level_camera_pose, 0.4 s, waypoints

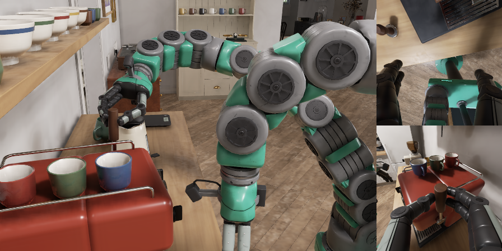R -158 259 719, -23 38 -90, -97 -7 22, 15, tips 0 -14 145, 12 19 148, -12 18 147. L 80 415 476, 0 100 0, 14 0 99, 126, tips 0 75 145, 12 -74 147, -12 -74 147. Camera 666, 0 36 93, 100 0 0
R461565430477538410403493522015t500500500i500500500m500500500 L520604369500600500514500599126t500500500i500500500m500500500

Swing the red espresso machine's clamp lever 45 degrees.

R469567433468522408409467524000t500530481i500470485m500471486
